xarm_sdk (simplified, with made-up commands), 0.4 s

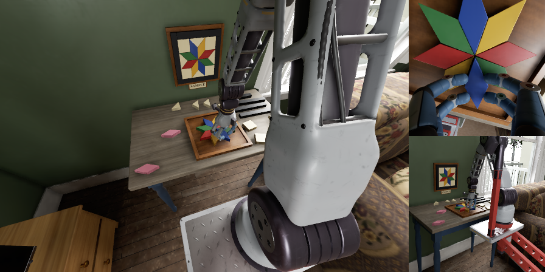R 700 -52 30, 0 0 -100, 37 -93 0, 25, tips 18 -21 131, 18 20 131, -18 19 131, -18 -20 131. Camera 305 167 541, 62 -19 -76, -29 -96 0
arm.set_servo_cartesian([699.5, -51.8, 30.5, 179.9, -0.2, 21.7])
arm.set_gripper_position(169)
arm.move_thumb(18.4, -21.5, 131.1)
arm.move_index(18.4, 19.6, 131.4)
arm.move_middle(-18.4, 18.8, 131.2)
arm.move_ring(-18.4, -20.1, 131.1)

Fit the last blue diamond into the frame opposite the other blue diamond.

arm.set_servo_cartesian([700.8, -51.2, 28.6, 179.9, -0.2, 21.7])
arm.set_gripper_position(65)
arm.move_thumb(18.3, -11.4, 125.4)
arm.move_index(18.4, 2.6, 122.1)
arm.move_middle(-18.4, 2.2, 122.0)
arm.move_ring(-18.4, -2.7, 121.5)
